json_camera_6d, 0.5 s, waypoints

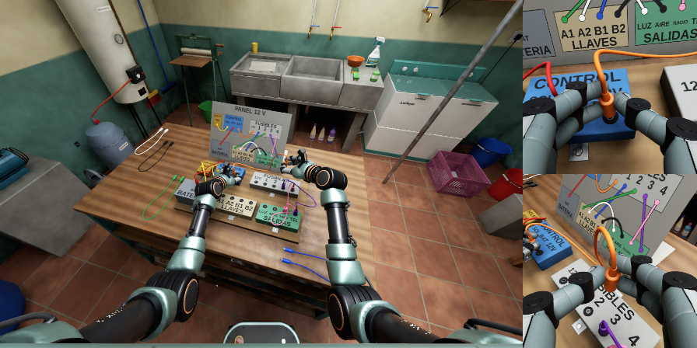R 100 -44 763, -45 -27 85, 84 -45 30, 4, tips 0 -11 145, 12 8 146, -12 13 146. L -125 -5 878, 24 -27 93, 92 36 -14, 4, tips 0 10 145, 12 -9 146, -12 -13 146. Base. Head 0 48. Camera 747, 0 -67 -74
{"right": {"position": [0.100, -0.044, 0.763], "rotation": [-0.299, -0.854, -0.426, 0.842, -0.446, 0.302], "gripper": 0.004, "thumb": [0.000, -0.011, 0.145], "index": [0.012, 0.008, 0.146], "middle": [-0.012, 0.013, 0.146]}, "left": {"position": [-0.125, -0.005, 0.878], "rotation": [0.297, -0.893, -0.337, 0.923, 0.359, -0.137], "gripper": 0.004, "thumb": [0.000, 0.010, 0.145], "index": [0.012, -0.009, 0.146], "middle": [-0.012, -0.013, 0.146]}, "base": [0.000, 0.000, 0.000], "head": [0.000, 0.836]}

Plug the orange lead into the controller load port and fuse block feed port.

{"right": {"position": [0.100, -0.044, 0.763], "rotation": [-0.299, -0.854, -0.426, 0.842, -0.446, 0.302], "gripper": 0.000, "thumb": [0.000, 0.001, 0.139], "index": [0.012, -0.001, 0.142], "middle": [-0.012, 0.002, 0.142]}, "left": {"position": [-0.126, 0.003, 0.887], "rotation": [0.298, -0.891, -0.344, 0.923, 0.360, -0.134], "gripper": 0.000, "thumb": [0.000, -0.007, 0.136], "index": [0.012, 0.004, 0.140], "middle": [-0.012, 0.001, 0.141]}, "base": [0.000, 0.000, 0.000], "head": [0.000, 0.837]}
